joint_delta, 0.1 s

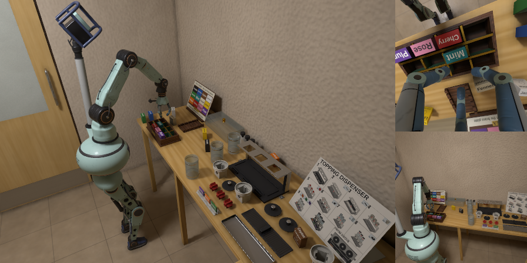R joints -20 31 105 -2 44 -20, 441 162 139, -7 -3 -100, 74 67 -7, 47, tips 0 -33 147, 26 16 146, -27 15 146. Torso joints 318. Base. Camera -160 -1641 1130, 38 76 -53, 88 -47 -5

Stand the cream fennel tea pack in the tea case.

R496509462500520273502t500500500i502501500m499501501 B500500500
